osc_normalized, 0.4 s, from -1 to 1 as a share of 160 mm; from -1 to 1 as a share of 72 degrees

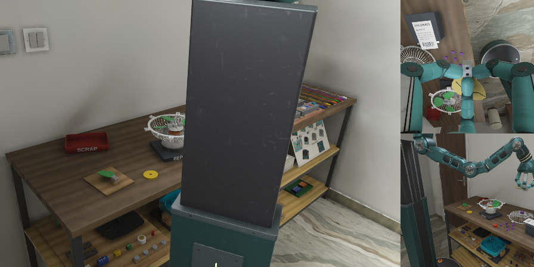R 690 10 1178, 0 0 -100, -94 -34 0, 12, tips 0 -16 137, 14 8 136, -9 5 137. Base. Camera -734 -94 1530, 87 24 -44, 30 -95 7

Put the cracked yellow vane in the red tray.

[0.000, 0.000, 0.000, 0.000, 0.000, 0.000, 1.00, 0.000, 0.000, 0.000, 0.000, 0.000, 0.000, 0.000, 0.000, 0.000, 0.001, 0.000, 0.200]
